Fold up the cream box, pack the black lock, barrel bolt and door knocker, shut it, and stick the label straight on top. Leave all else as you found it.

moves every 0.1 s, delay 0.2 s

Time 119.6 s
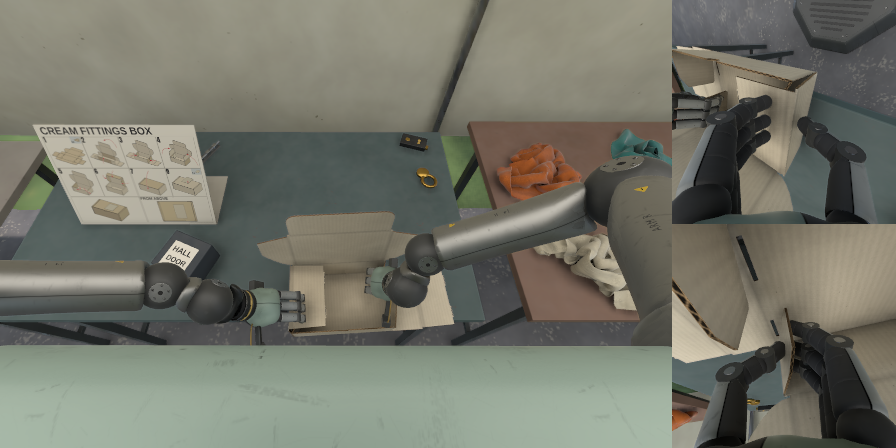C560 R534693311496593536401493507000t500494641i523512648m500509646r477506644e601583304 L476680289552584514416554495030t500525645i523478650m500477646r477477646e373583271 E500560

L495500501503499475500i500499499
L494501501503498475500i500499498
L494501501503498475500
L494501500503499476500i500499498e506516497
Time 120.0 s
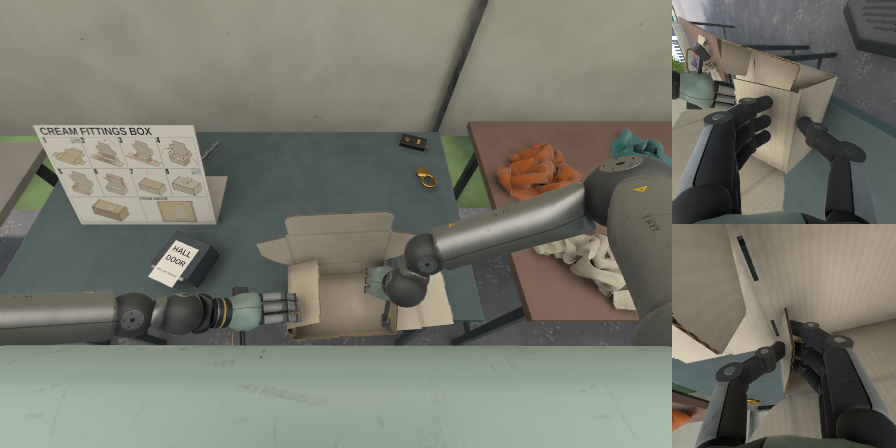C560 R533693311495593536401492507000t500494641i523512648m500509646r477506644e601583304 L474679289581556519444583496030t500525645i523478648m500477646r477477646e367582258 E500560

L499500500502499488500
L504499500500500504500
L508499501498501516500t500499499
L508500500498501523500t500498499
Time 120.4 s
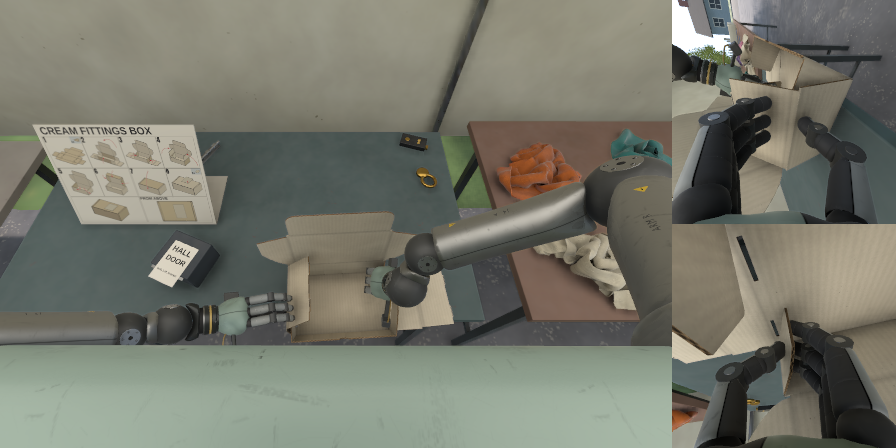C560 R533692311496593536401493507000t500494641i523512648m500509646r477506644e601583304 L473679289589541520458591498031t500526645i523477646m500477646r477477646e368585257 E500560

L508501500498501526500
L507502500498501526500
L507503500498501526500t500500501
L506504500497500526500i500503500e517507533
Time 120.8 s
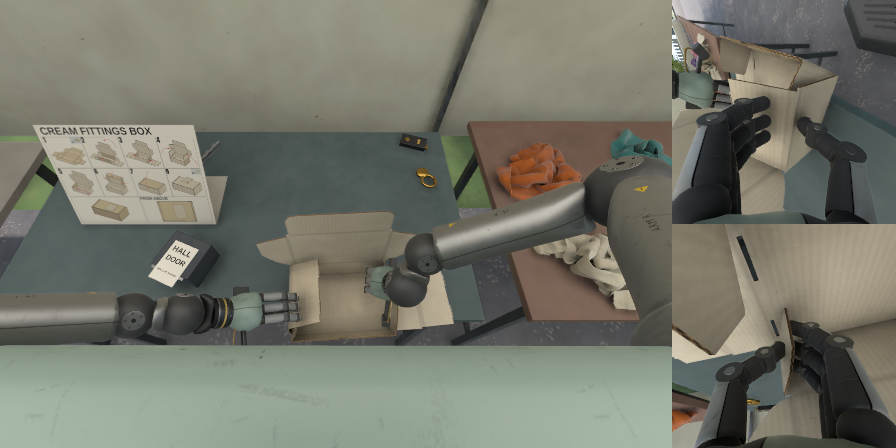C560 R533693311495593536401492507000t500494641i523512648m500509646r477506644e601583305 L476679289572567518432574496029t500524644i523475646m500477646r477477646e367582260 E500560

L506506500497500526500i500504500e527511543
L506508500498501526500i500505501
L507510500498501527500
L507510501498500527500i500506501
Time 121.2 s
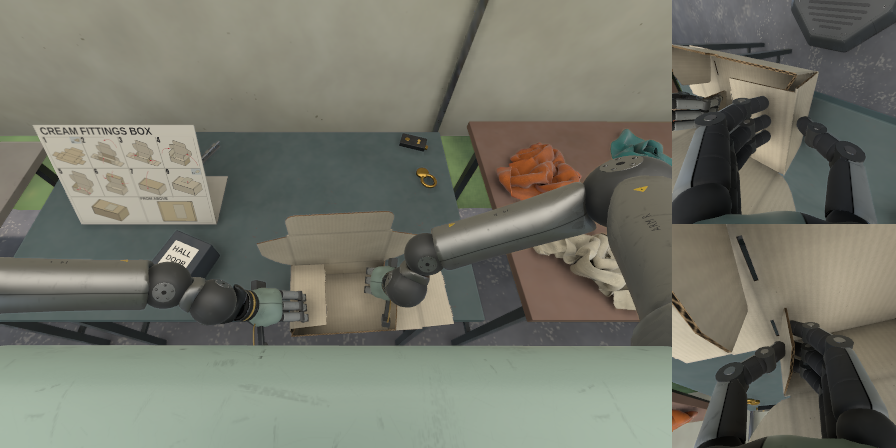C560 R533693311496593536401493507000t500494641i523512648m500509646r477506644e601583305 L477681289543589514410544494030t500524645i523474646m500477646r477477646e374584273 E500560

L504510502499500520500
hold
L497512501501499505500t500498499i500501504
Li500500505
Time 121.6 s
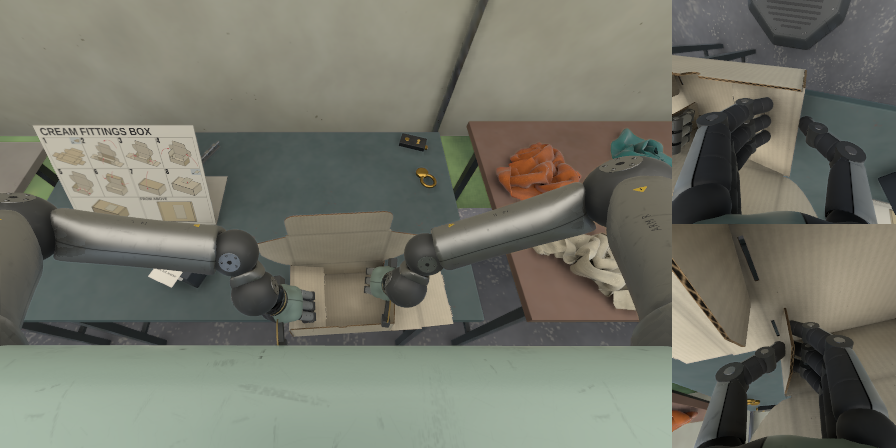C560 R532693311495593536401492507000t500495640i523511648m500509646r477506644e599583305 L479681289516598510402517495032t500527646i523480643m500477646r477477646e395590295 E500560

Lt500497498i500499505
Lt500496498i500499506
L496511500502499499500i500498506
L494509499502499490500t500497499i500495505
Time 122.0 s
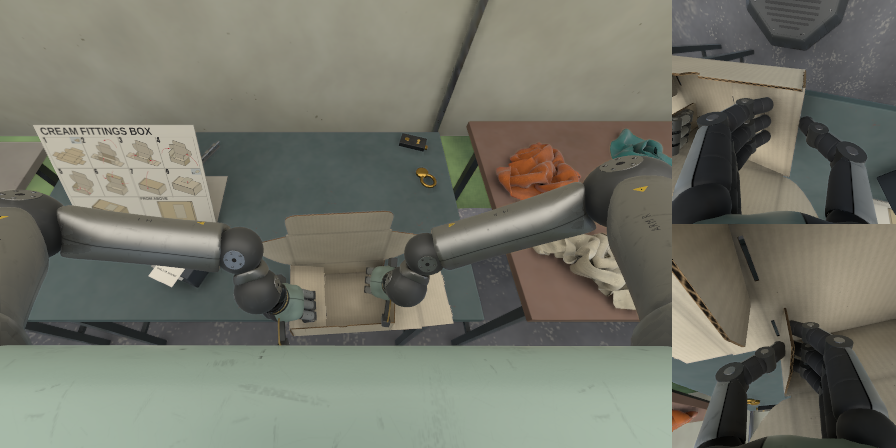C560 R533693311495593536401492507000t500495640i523512648m500509646r477506644e600583305 L479681289516598509402517495032t500527645i523479644m500477646r477477646e396590296 E500560

L491507498503499482500t500495499i500496502m500502500r500501500
L491504498504499479500t500494499i500498501r500502500e451488447
L494500499505499478500t500500501i500499500m500499500r500500501e462487452
L496497500504499476500t500502501i500501500m500499500r500499500e470488457
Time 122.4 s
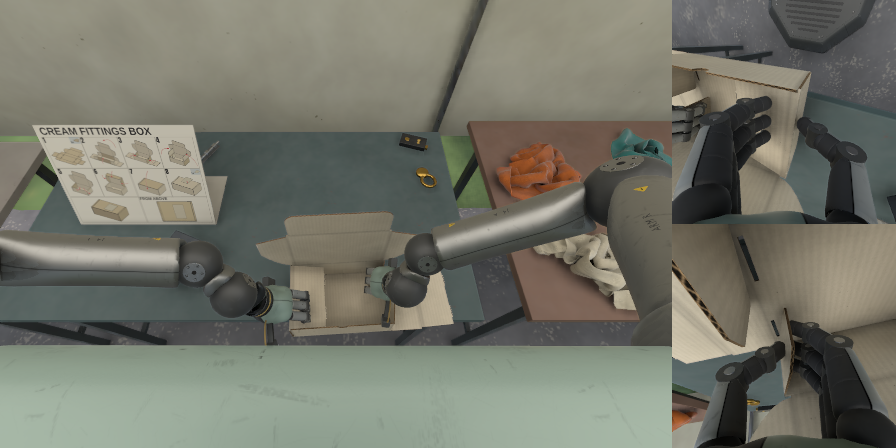C560 R533692311495593536401492507000t500494640i523512648m500509646r477506644e601583304 L477681288535593511407536494028t500524644i523476647m500478646r477477646e382587283 E500560

L495497500504499476500e478490464
L494498500504499476500
L493499500503498475500i500501500
L493500500503498475500
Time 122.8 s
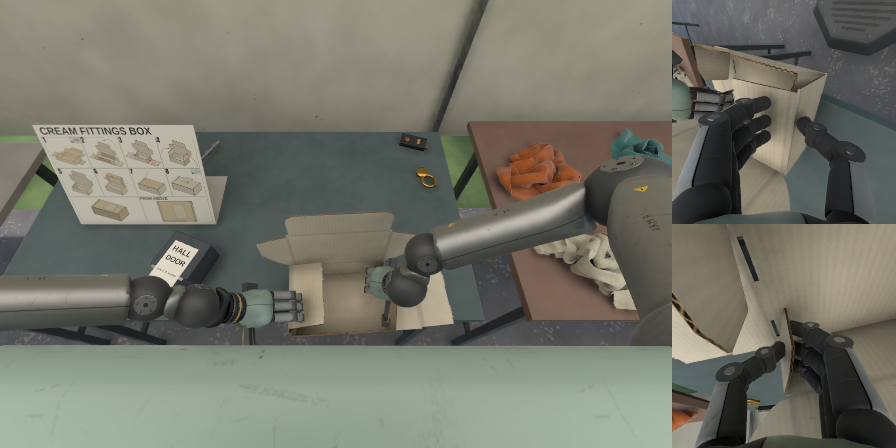C560 R533693311495593536401492507000t500494641i523512648m500509646r477506644e601583304 L476680289564575516425566495029t500525645i523477647m500477646r477477646e369582266 E500560

L494501500503499476500
L495501500503499476500
L497500499502499484500
L502499499501500499500t500499499
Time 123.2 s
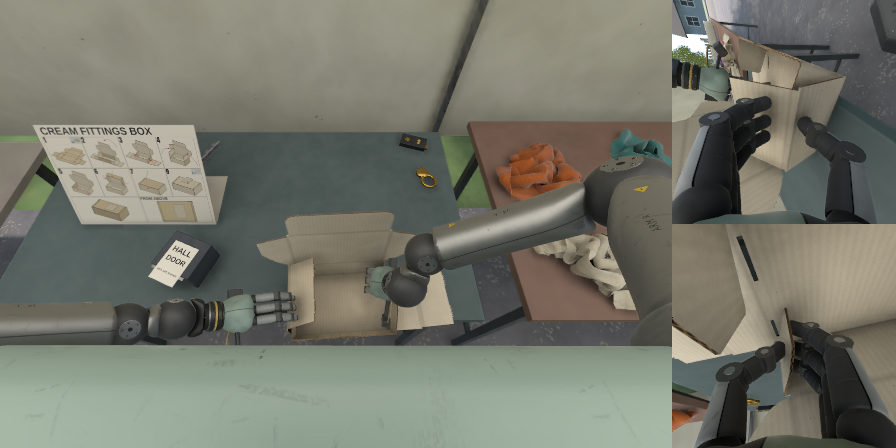C560 R533693311496593536401492507000t500494641i523512648m500509646r477506644e601583304 L473679289586546520453588497030t500525645i523477647m500477646r477477646e367583258 E500560

L507498500499500513500
L508499501498501521500
L508501500498501525500
L507502500498501526500e504495518
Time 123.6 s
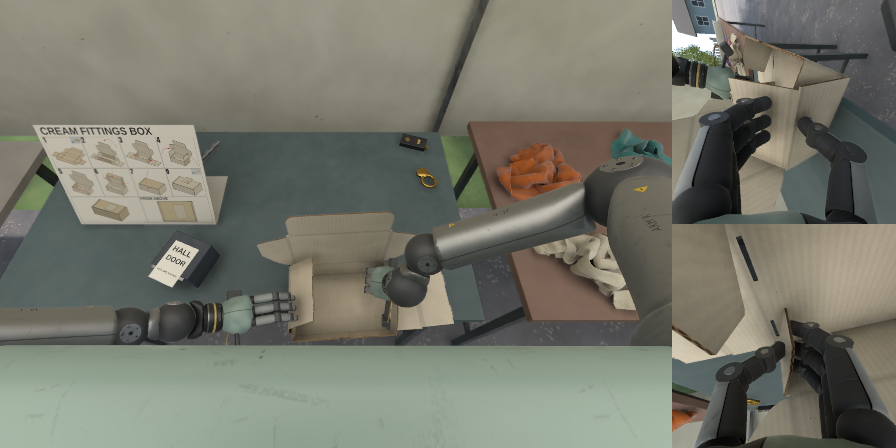C560 R533693311496593536401492507000t500494641i523512648m500509646r477506644e601583304 L474679289582553520446584497030t500525645i523477647m500477646r477477646e367583258 E500560

L507502500497501526500
L506504500497501526500
L506505500497501526500
L507507500497500526500
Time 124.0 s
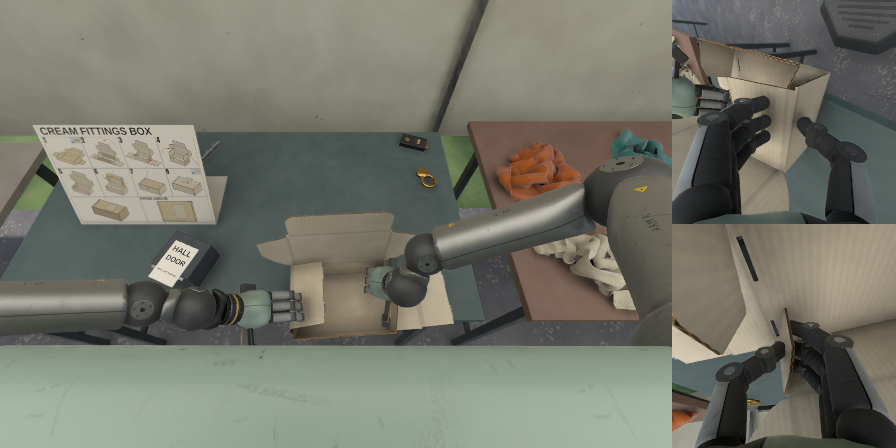C560 R533693311496593536401492507000t500494641i523512648m500509646r477506644e601583304 L476680289561578516422562495029t500524644i523475647m500477646r477477646e369582264 E500560

L507509500498500527500i500504499
L507510500498501527500t500500501i500504500
L505510501499500522500e564515552
L501509501500499513500i500502503e540509528
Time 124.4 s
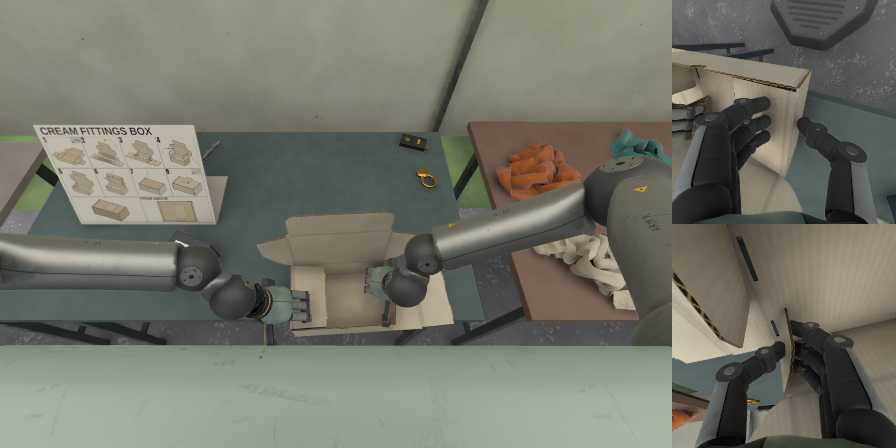C560 R533693311496593536401493507000t500494641i523512648m500509646r477506644e601583305 L479682289525596511403525495029t500525644i523477644m500477646r477477646e388589289 E500560

hold
Lt500498499m500499501
L496511501501500503500t500497499i500499505
Li500499506m500499501
